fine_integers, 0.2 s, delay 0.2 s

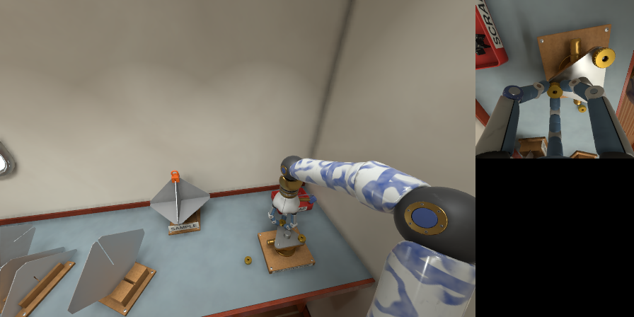R 497 70 102, 1 0 -100, -94 33 -1, 20, tips 0 -18 146, 16 9 146, -15 9 146. Base. Camera 28 165 669, 83 13 -54, 16 -99 0
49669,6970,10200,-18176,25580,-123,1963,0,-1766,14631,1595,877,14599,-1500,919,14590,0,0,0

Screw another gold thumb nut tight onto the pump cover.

49589,6826,10281,-5455,30929,-105,445,0,-251,13889,-366,-147,13416,217,-260,13491,-3,-5,-1
